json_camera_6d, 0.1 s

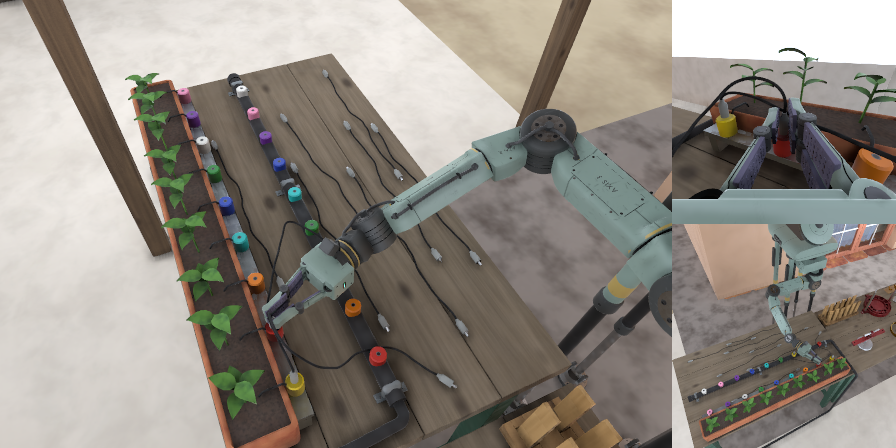R -100 153 815, -70 57 -42, -71 -56 43, 11. Base. Camera 841, 0 -63 -78
{"arm": {"position": [-0.100, 0.153, 0.815], "rotation": [-0.009, -0.602, -0.798, -0.711, -0.557, 0.428], "gripper": 0.011}, "base": [0.000, 0.000, 0.000]}

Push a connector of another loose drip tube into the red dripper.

{"arm": {"position": [-0.100, 0.153, 0.815], "rotation": [-0.009, -0.602, -0.798, -0.711, -0.557, 0.428], "gripper": 0.021}, "base": [0.000, 0.000, 0.000]}
